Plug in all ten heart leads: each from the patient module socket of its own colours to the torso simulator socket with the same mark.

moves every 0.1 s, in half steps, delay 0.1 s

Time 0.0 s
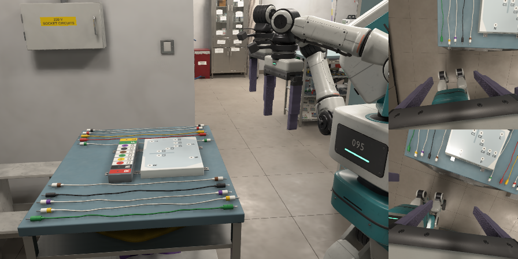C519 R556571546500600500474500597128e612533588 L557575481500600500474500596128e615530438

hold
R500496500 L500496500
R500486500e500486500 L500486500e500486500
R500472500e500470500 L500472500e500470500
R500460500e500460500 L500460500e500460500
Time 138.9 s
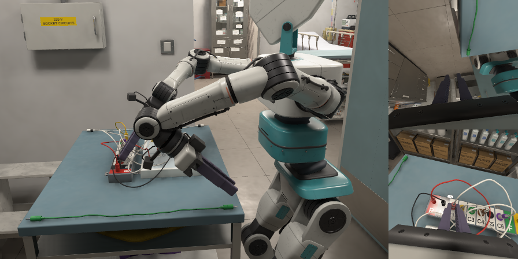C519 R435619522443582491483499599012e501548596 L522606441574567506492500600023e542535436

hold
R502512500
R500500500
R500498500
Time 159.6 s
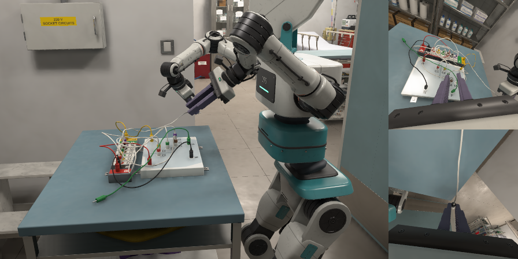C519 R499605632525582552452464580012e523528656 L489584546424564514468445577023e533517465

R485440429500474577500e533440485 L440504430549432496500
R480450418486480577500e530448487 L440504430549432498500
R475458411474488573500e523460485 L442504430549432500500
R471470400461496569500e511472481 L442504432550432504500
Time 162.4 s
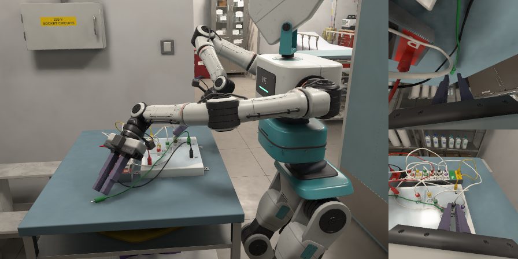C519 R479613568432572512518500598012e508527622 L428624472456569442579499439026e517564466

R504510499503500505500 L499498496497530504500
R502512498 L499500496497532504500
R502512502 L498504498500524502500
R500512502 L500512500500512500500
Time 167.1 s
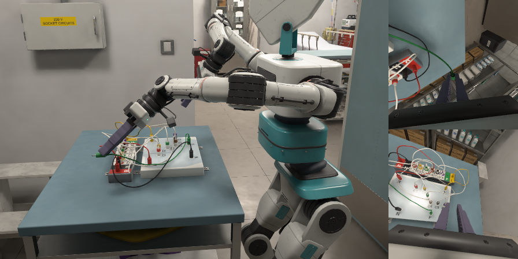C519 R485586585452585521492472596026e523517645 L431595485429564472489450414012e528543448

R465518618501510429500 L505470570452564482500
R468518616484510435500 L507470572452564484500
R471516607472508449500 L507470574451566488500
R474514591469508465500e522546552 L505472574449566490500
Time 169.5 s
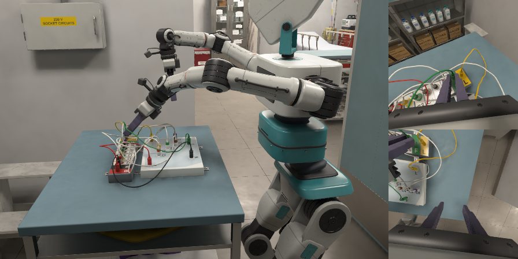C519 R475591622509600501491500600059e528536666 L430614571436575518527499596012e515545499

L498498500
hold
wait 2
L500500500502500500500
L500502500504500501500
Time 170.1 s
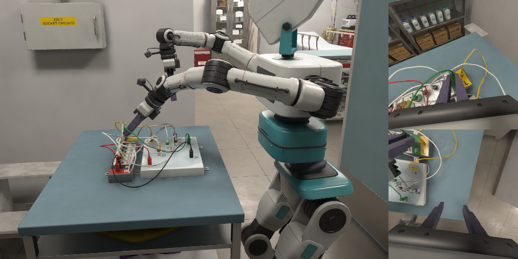C519 R475591622509600501491500600059e528536666 L430614571436575518527499596012e515545499

L500506500504500501500
L500508500
L500510500
L500514500
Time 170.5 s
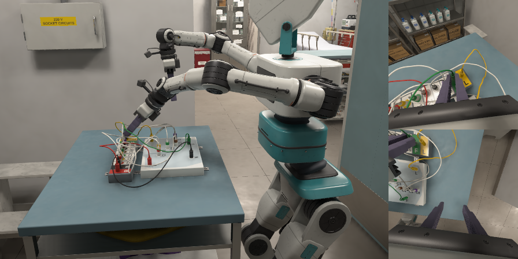C519 R475591622509600501491500600059e528536666 L430615571436574520527497596012e515546498

L502518500
L504524499
L506532499
L506532499
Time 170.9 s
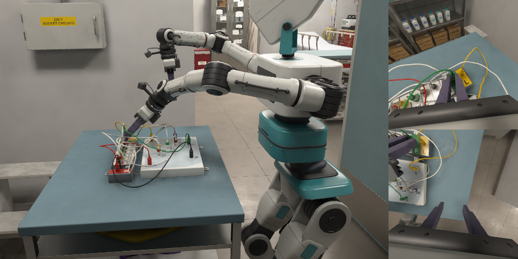C519 R475591622509600501491500600059e528536666 L430618571434573520527497596012e515547498

L506530501
L504524501
L502508500
L500496502
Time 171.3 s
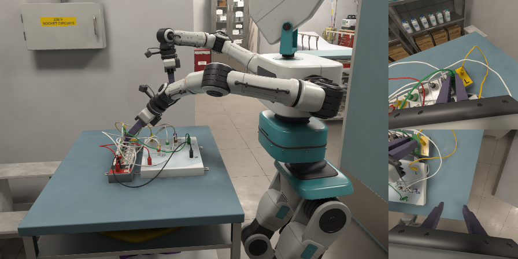C519 R475591622509600501491500600059e528536666 L430619571434572520527498596012e515548498

L500494502
hold
hold
L500496500502500502510
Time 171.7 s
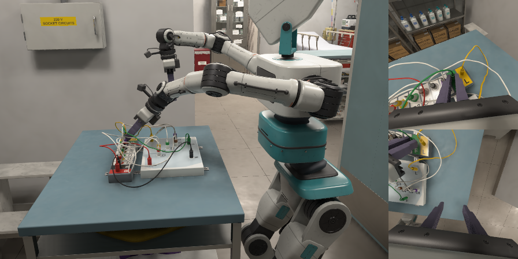C519 R475591622509600501491500600059e528536666 L430619571436574519527498596012e515548499

L500498500
hold
hold
hold
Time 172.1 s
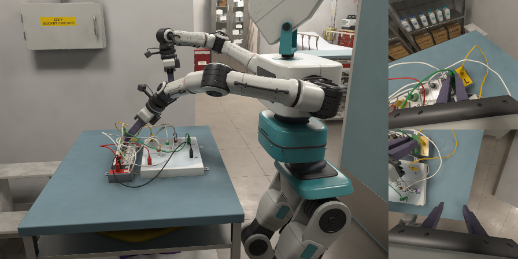C519 R475591622509600501491500600059e528536666 L430619571435574520527497596022e515548498

L500498498
L507478497
L515450496e508460489
L524422492500502500500
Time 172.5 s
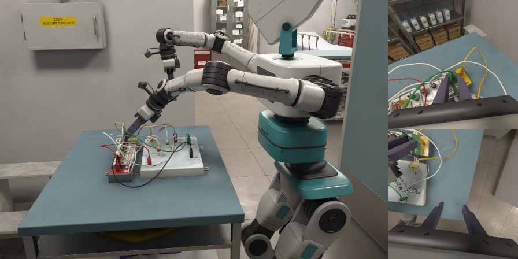C519 R475591622509600501491500600059e528536666 L431613571435573520527497596022e516543497

L532404487500504502500
L541396474498504500500
L550400455497504495500
L556424428492502489500
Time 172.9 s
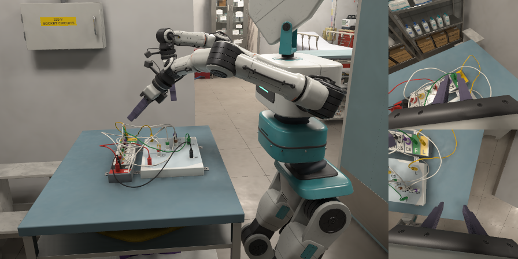C519 R475591622509600501491500600059e528536666 L440591564436574521529498596022e521528486

L562454404486498484538
L562482390485496477500
L559500384484492473500e531480432
L557508381484490471500e530486440
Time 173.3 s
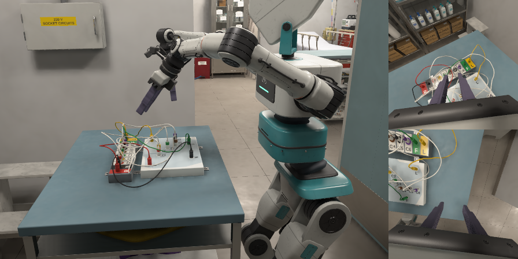C519 R475591622509600501491500600059e528536666 L453585541447584511526504596052e528521470

L559510382485490469500e529494442
L559510380487488468500e529500442
L559510380491484466500e527504444
L559512380493482465500e527508445
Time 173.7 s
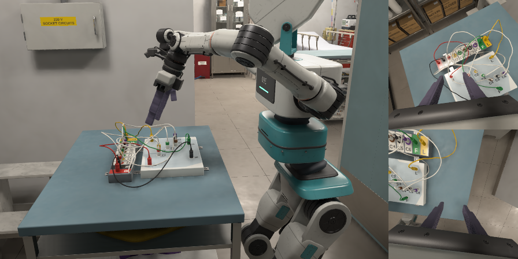C519 R475591622509600501491500600059e528536666 L466586515467594500519507598060e535521456

L559512382496480461500e526514449
L559514382500478460500e524520449
L559516382504476460500e526522449
L554516391505476466500
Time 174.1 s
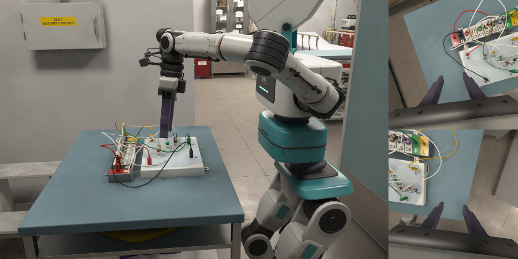C519 R475591622509600501491500600059e528536666 L479589489494600498504503600060e541524444

L547514404504478472500
L538510427503484482500
L526508449501490492500
L512504474
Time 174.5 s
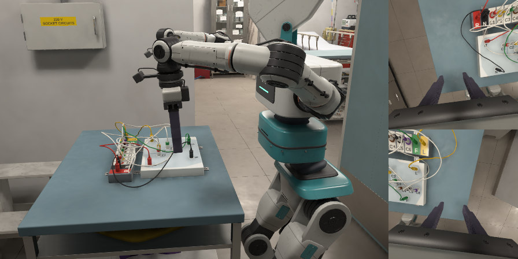C519 R475591622509600501491500600059e528536666 L487591473508600501492499600060e547529435

hold
hold
hold
hold
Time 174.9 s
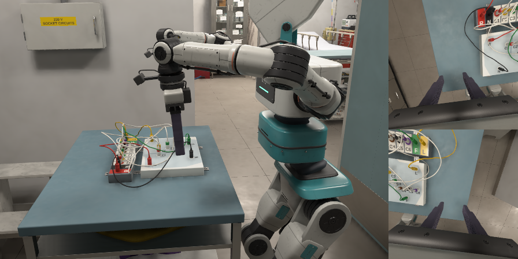C519 R475591622509600501491500600059e528536666 L488591472508600501492500600060e548529435

hold
hold
hold
hold
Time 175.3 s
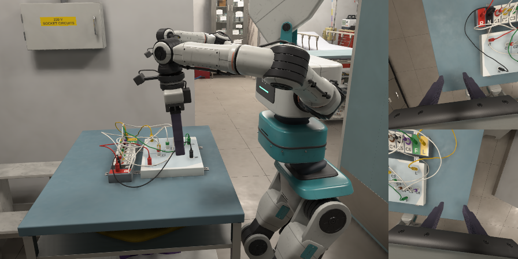C519 R475591622509600501491500600059e528536666 L488591472508600501492500600060e548529435

hold
hold
hold
hold
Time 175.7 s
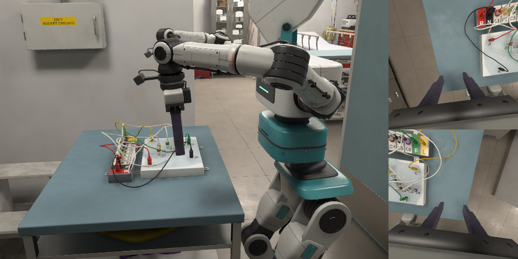C519 R475591622509600501491500600059e528536666 L488591472508600501492500600060e548529435

done
